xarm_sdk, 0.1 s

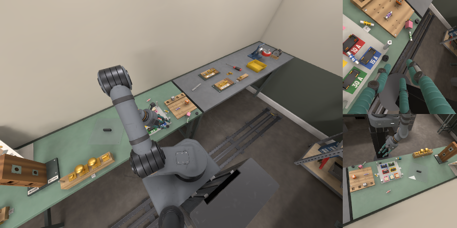R 382 -70 137, -10 -57 -81, -15 -80 58, 46. Base. Camera -1 128 879, 47 -32 -82, -56 -83 0
arm.set_servo_cartesian([381.6, -70.3, 136.9, 144.4, -0.2, -10.4])
arm.set_gripper_position(303)
base.move(0.0, 0.0, 0.0)

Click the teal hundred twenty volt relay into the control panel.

arm.set_servo_cartesian([382.4, -19.0, 125.9, 140.2, 0.1, -10.4])
base.move(0.0, 0.1, 0.0)
